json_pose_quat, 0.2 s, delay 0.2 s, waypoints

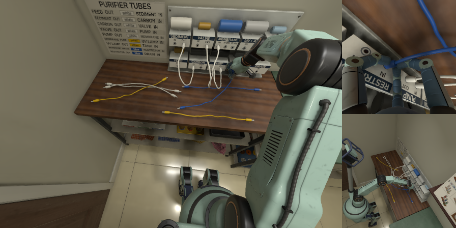R 673 -97 51, 44 10 -89, -31 95 -5, 9, tips 0 -27 132, 5 -1 132, -6 -2 132. Base. Head 6 60. Camera 44 215 566, 49 5 -87, 10 -100 0
{"arm": {"position": [0.673, -0.097, 0.051], "rotation": [0.233, -0.159, 0.959, 0.015], "gripper": 0.009, "thumb": [0.000, -0.027, 0.132], "index": [0.005, -0.001, 0.132], "middle": [-0.006, -0.002, 0.132]}, "base": [0.000, 0.000, 0.000], "head": [0.098, 1.052]}

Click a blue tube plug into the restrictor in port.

{"arm": {"position": [0.678, -0.094, 0.051], "rotation": [0.231, -0.163, 0.959, 0.012], "gripper": 0.000, "thumb": [0.000, -0.019, 0.141], "index": [-0.001, 0.000, 0.138], "middle": [-0.007, 0.003, 0.140]}, "head": [0.098, 1.050]}
